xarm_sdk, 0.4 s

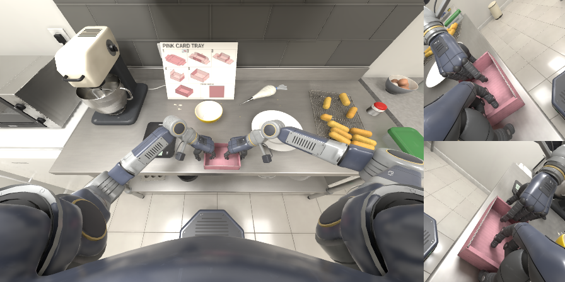R 400 -108 15, 0 0 -100, 2 100 0, 25, tips 21 19 124, 21 78 124, 5 40 63, -10 38 59, -21 38 54. L 402 32 20, 1 7 -100, 2 100 7, 22, tips 31 -22 123, 21 -76 125, 5 -42 70, -9 -35 73, -21 -38 54. Base. Head 0 58. Camera 101 -2 640, 53 0 -85, 0 -100 0
right.set_servo_cartesian([400.0, -108.3, 15.0, 179.7, 0.0, 178.7])
right.set_gripper_position(220)
right.move_thumb(20.9, 19.3, 124.5)
right.move_index(21.4, 78.1, 124.0)
right.move_middle(5.3, 40.1, 63.4)
right.move_ring(-9.6, 37.9, 58.7)
right.move_little(-20.7, 38.0, 54.2)
left.set_servo_cartesian([401.5, 32.3, 20.3, 175.8, 0.4, 178.9])
left.set_gripper_position(193)
left.move_thumb(31.4, -22.2, 122.5)
left.move_index(20.9, -75.6, 125.3)
left.move_middle(5.4, -42.5, 69.8)
left.move_ring(-9.0, -34.6, 73.5)
left.move_little(-21.0, -37.7, 54.0)
base.move(0.0, 0.0, 0.0)
head.move(0.0, 58.0)

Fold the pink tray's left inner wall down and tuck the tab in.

right.set_servo_cartesian([399.3, -109.5, 8.9, 180.9, 0.1, 178.7])
right.set_gripper_position(215)
right.move_thumb(20.7, 21.5, 123.9)
right.move_index(22.0, 81.6, 125.0)
right.move_middle(5.5, 40.0, 63.3)
right.move_ring(-9.7, 37.8, 58.4)
right.move_little(-19.4, 38.2, 54.1)
left.set_servo_cartesian([401.7, 33.4, 18.9, 175.9, 0.1, 179.0])
left.set_gripper_position(213)
left.move_thumb(22.4, -19.6, 124.0)
left.move_index(21.0, -76.0, 125.9)
left.move_middle(6.7, -42.4, 64.5)
left.move_ring(-8.0, -34.6, 68.5)
left.move_little(-21.0, -38.4, 53.6)
base.move(-0.1, 0.1, 0.0)
